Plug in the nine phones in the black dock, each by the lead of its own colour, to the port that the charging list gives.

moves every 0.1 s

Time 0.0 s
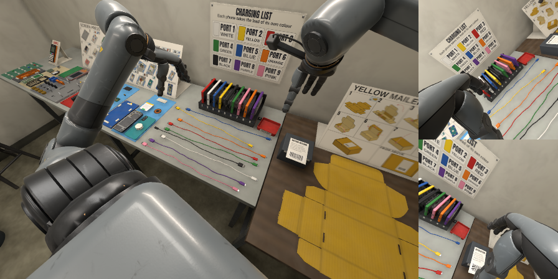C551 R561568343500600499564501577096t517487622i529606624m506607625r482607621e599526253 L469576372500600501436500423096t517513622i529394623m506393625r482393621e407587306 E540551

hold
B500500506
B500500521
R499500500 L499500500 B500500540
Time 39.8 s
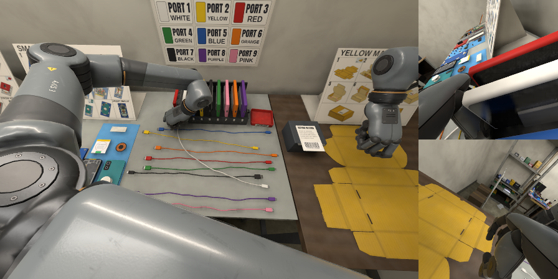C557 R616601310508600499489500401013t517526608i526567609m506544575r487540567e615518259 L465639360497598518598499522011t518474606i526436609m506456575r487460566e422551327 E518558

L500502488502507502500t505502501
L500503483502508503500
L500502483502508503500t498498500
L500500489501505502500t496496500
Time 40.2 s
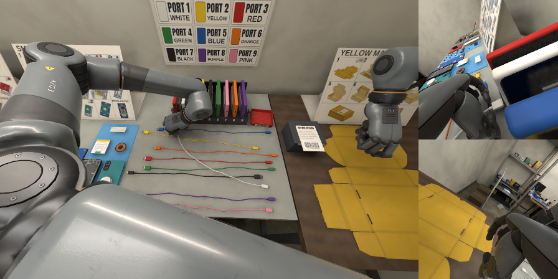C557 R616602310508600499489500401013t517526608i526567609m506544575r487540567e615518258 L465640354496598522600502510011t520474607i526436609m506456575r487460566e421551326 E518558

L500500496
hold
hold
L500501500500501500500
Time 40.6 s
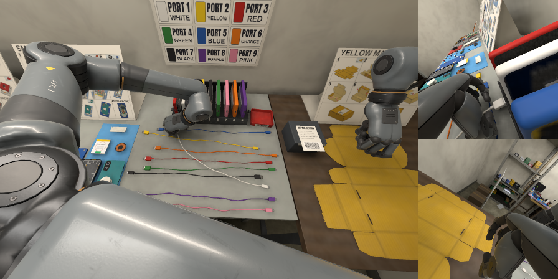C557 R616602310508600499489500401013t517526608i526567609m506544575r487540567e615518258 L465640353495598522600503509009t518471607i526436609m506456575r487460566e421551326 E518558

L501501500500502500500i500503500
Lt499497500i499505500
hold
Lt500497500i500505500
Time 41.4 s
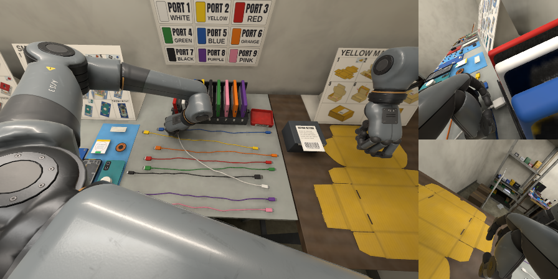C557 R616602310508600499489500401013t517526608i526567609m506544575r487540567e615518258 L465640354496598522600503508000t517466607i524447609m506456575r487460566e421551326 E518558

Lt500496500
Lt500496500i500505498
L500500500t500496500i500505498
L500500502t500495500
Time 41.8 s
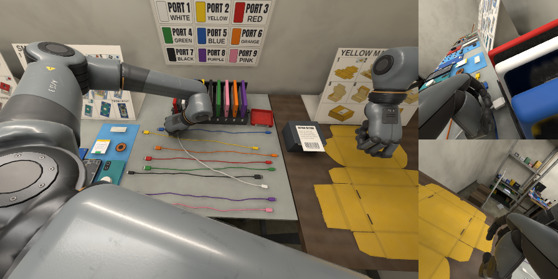C557 R616602310508600499489500401013t517526608i526567609m506544575r487540567e615518258 L465640354496598522600503508000t517463608i524450609m506456575r487460566e421551326 E518558

L500500504t500500499i500501499
L500500505t501496498i500504497
L501500507t501493496i499507495m500500497r500500497
L501500508t501491496i499508495
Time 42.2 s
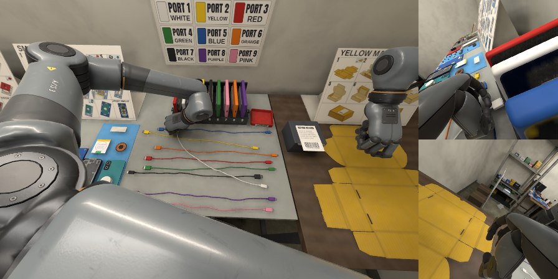C557 R616601310508600499489500401013t517526608i526567609m506544575r487540567e615518259 L465640355496598521600503508000t517463608i524450609m506456573r487460565e422551327 E518558

L501500509m500500497r500500497
L501500509m500500497r500500497
L501500510m500500497r500500497
R501501501 L502500510m500500497r500500497
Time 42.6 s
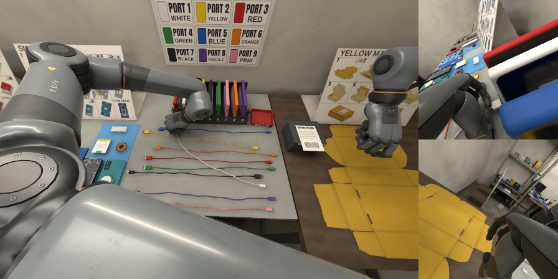C557 R616601310509600500489501401013t517526608i526567609m506544575r487540567e615518259 L465640356495598521600503508000t517462607i524450609m506456569r487460561e422551328 E518558

Lt502492496m500500497r500500497
Lm500500497
Lm500500497r500499498
L502500509
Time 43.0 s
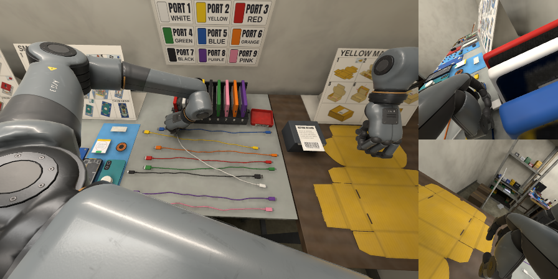C557 R616601310509600500489501401013t517526608i526567609m506544575r487540567e615518259 L465640356495598521600503508000t517462607i524450609m506456565r487459558e422551327 E518558

L501500505t501497498i500503497m500500501r500500501
L500500501500500500500t501504499i501493499m500500506r500501505
R500501502 L500500500t500510501i501487500m500501508r500500507
L499500500t500501501i500496501m500500507r500500506
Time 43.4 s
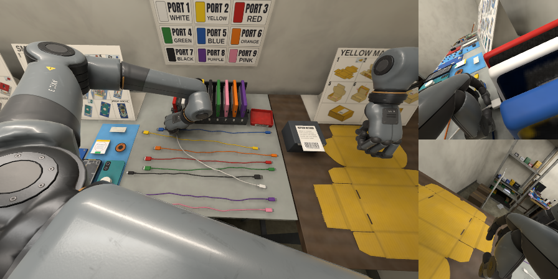C557 R616602309508600499489500401013t517526608i526567609m506544575r487540567e615518258 L465640355495598521600503508002t517467607i525441608m506457572r487459564e421551326 E518558

L499498498t500504501i501493502r500500504
R499499500 L499495496t500505500i500493501m500499502
R499499501 L499491493
L499488489499498500500i500497500
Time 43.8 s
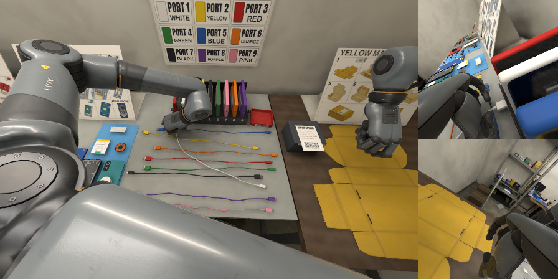C557 R616601310508600499489500401013t517526608i526567609m506544575r487540567e615518258 L464637353495598521600503508010t517472608i526434609m506456575r487460566e420549326 E518558

L499487486499493500500
R500500499 L499487485500487500500
L498488484500481500500
L495488484500477501500e498495500
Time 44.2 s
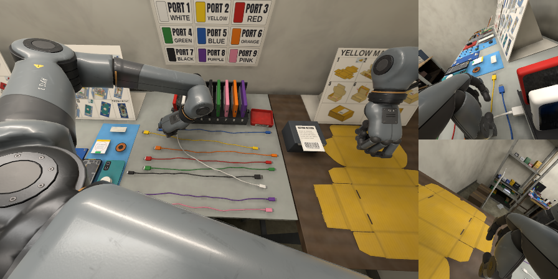C557 R616601310508600499489500401013t517526608i526567609m506544575r487540567e615518258 L463632346491598519595503530011t517473608i526435609m506456575r487460566e419548325 E518558

R500500500 L492489485500476501500e497492499
L490491487500475500500e492494497
L485493490499475500500
L482495493499476500500
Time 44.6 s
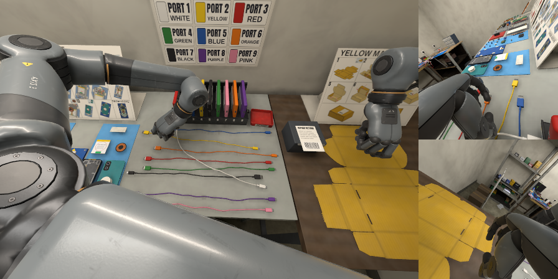C557 R616602310508600499489500401013t517526608i526567609m506544575r487540567e615518258 L458628341484598515578503563011t517473608i526435609m506456575r487460566e415546323 E518558

L480497498500476500500
L480498501500475500500
L480499504500475500500
L480500506500476500500
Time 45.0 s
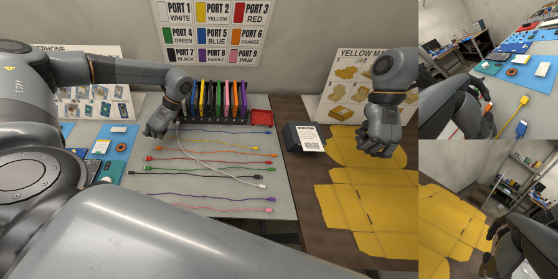C557 R616602310508600499489500401013t517526608i526567609m506544575r487540567e615518258 L449627341480598508549503587011t517473608i526435609m506456575r487460566e409546319 E518558

L480500508500476500500
L480500509500476500500
L481502509500476500500
L482504510500477500500
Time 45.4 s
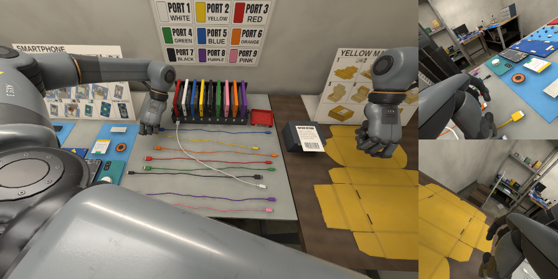C557 R616602310508600499489500401013t517526608i526567609m506544575r487540567e615518258 L440628345478598500515504599011t517473608i526435609m506456575r487460566e404546316 E518558

L483506510500479500500
L484509510500481500500
L486513508500487500500
L490515506501494500500
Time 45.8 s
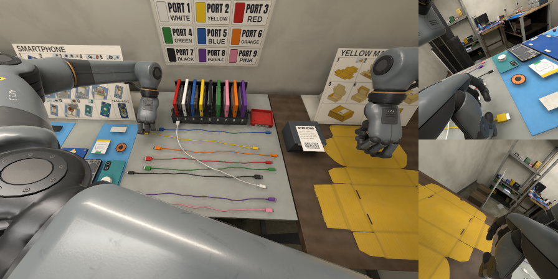C557 R616602310508600499489500401013t517526608i526567609m506544575r487540567e615518258 L434633349479598494491504599011t517473608i526435609m506456575r487460566e403549314 E518558

L494514504501498500500
L497512502
L499509500
L500505500
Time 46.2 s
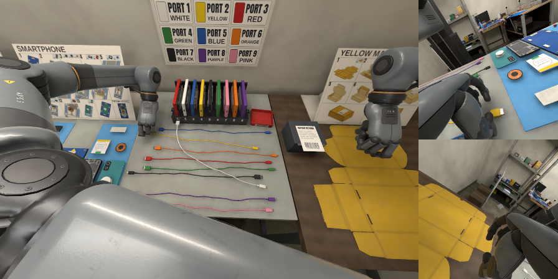C557 R616602310508600499489500401013t517526608i526567609m506544575r487540567e615518258 L433637349479598494490504599011t517473608i526435609m506456575r487460566e404551315 E518558

L500502500
hold
hold
L500503500500501500500
L500507501
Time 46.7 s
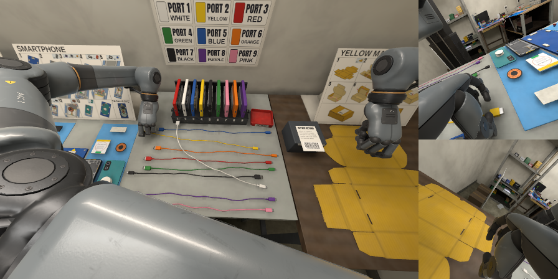C557 R616602310508600499489500401013t517526608i526567609m506544575r487540567e615518258 L433638350479598495490503599011t517473608i526435609m506456575r487460566e404552315 E518558

L499511500500501500500
L499513500
L499511500
L500507500
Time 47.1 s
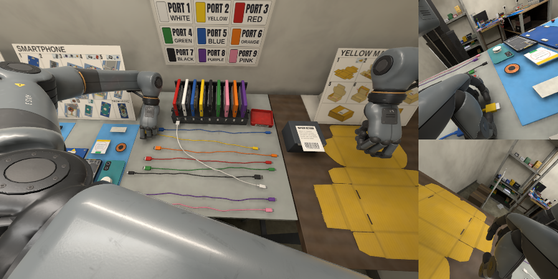C557 R616602310508600499489500401013t517526608i526567609m506544575r487540567e615518258 L432643350479598495491504600011t517473608i526435609m506456575r487460566e405554316 E518558

L500503500
hold
Lt500497500i500503499
Lt500495500i500506499
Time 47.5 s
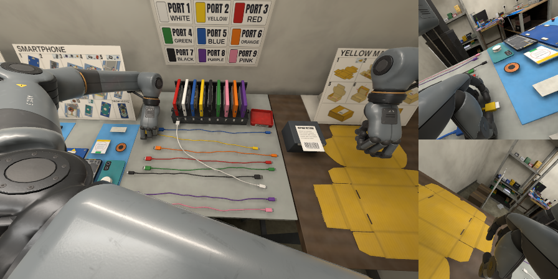C557 R616602310508600499489500401013t517526608i526567609m506544575r487540567e615518258 L432644350479598495491503600010t517472607i526435609m506456575r487460566e405555316 E518558

hold
Li500505500
Lt500503500i500500501
Lt500499499i500503498m500500499r500500499
Lt501495498i500506496m500500497r500500497
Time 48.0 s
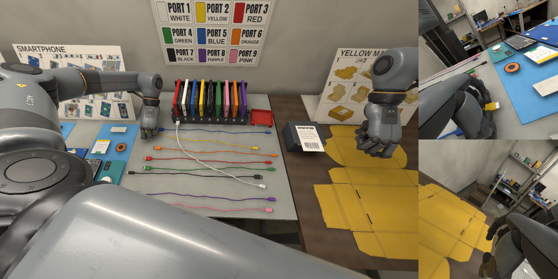C557 R616602310508600499489500401013t517526608i526567609m506544575r487540567e615518258 L432644350479598495491503600005t518470606i525440609m506456575r487460566e405555316 E518558

Lt501491497i499509495
Lm500500497r500500497
Lt501490497i499509496m500500497r500500497
Lm500500497r500500497
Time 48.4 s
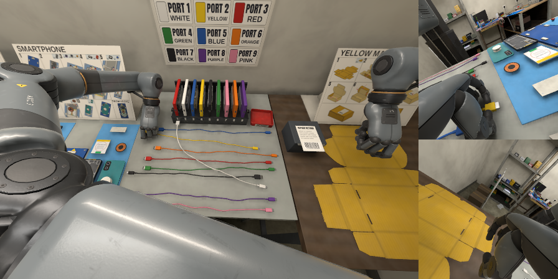C557 R616602310508600499489500401013t517526608i526567609m506544575r487540567e615518258 L432644350479598495491503600004t518469607i525441608m506456571r487460562e405555316 E518558

Li499510495m500500497r500500497
Lm500500497r500500497
Lt501488495i499512493m500500497
L500497500t502483492i499516490m500500497r500499498
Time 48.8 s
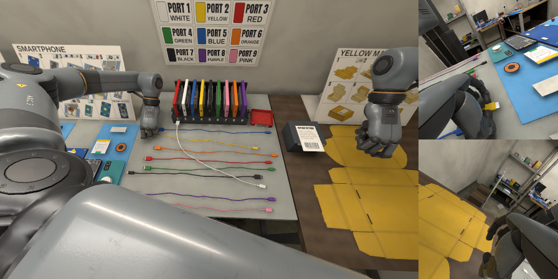C557 R616602310508600499489500401013t517526608i526567609m506544575r487540567e615518258 L432644350479598495491503600003t518469607i525441609m506456567r487460559e405555316 E518558

L500492499500501500500t503482492i499517490m500500497
L502483499500505500500t503483492i499516490r500499499
L505476497500509500500t502488495i499512493m500499498r500499498
L509472494500515500500t501492496i499509495
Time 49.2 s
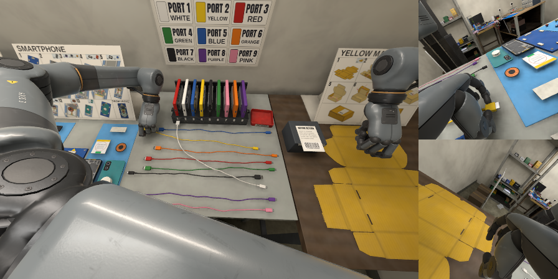C557 R616602309508600499489500401013t517526608i526567609m506544575r487540567e615518258 L433637349479598497499503600003t517468607i525442609m506456564r487458557e404551315 E518558

Re499500500 L513472492500521500500r500499499e500481501
L517475491500524500500t501491496i499510495
L521478489499524500500t502488495i499511493
L524481488499524500500t503487494i499513492
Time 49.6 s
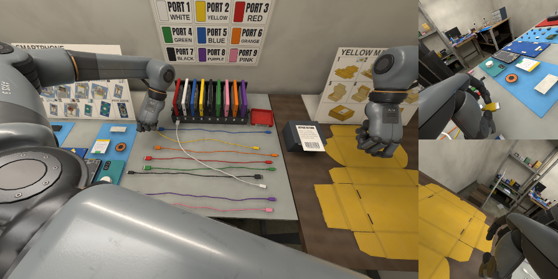C557 R616601310508600499489500401013t517526608i526567609m506544575r487540567e614518258 L441626346479598504532503595004t517468607i525442609m506455563r486457556e404544316 E518558

L526485488500525500500t503485493i499515491
L528489490500525500500t503483492i499516490
L530493491500524500500t503481490i498518488
L531499493500524500500e520498514
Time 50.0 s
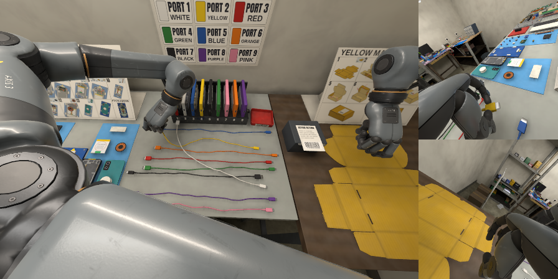C557 R616601310508600499489500401013t517526608i526567609m506544575r487540567e614518258 L453620341482598512565502576003t517468607i525442609m506455563r486457556e409542319 E518558

L531504496500524500500e526495516
L529510499500524500500e525497515
L526515501500524500500t504483492i499516490
L522521504500524499500t504482491i499517489
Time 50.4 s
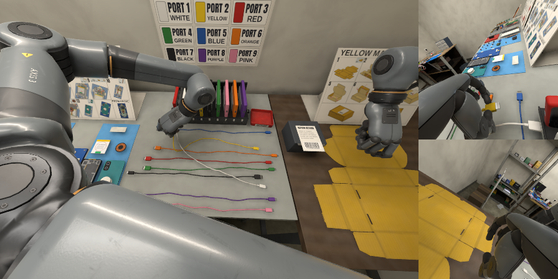C557 R616602310508600499489500401013t517526608i526567609m506544575r487540567e614518258 L465625341488598518588502548003t517468607i525442609m506455563r486457556e420543326 E518558

L518525506500522499500t503486494i499514492
L513526508500518500500i499514491
L509526510500512500500t503484492i499515490
L506520513501506499500t503482491i499517489
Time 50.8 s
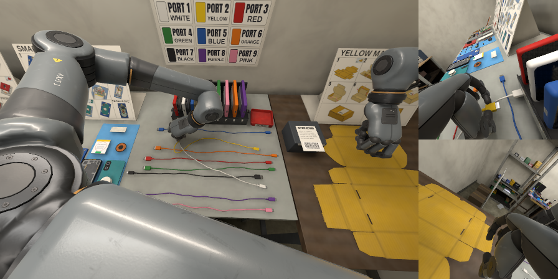C557 R616602310508600499489500401013t517526608i526567609m506544575r487540567e614518258 L472636344493598520597502523003t517468608i525442609m506455563r486457556e428548329 E518558

L504513514501502499500i499518488
L502507511t503483491i499516489
L500504507t502487494i499512492
L500501503t502492497i499509495
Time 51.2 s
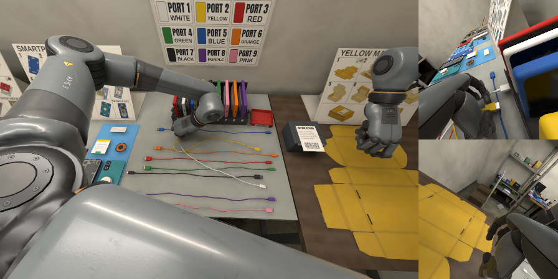C557 R616602310508600499489500401013t517526608i526567609m506544575r487540567e614518258 L473640349494598520598501521003t517468608i525442609m506455563r486457556e430550330 E518558

hold
Lt501490496i499510495
hold
hold
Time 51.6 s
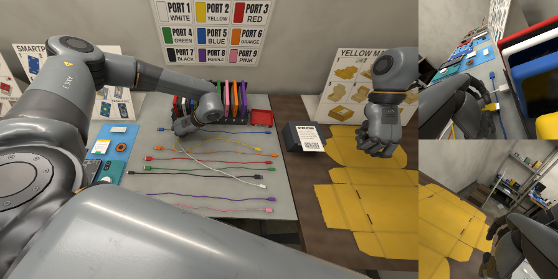C557 R616602310508600499489500401013t517526608i526567609m506544575r487540567e614518258 L473640349494598520598501521003t516468608i525442610m506455563r486457556e430550330 E518558

hold
hold
hold
hold
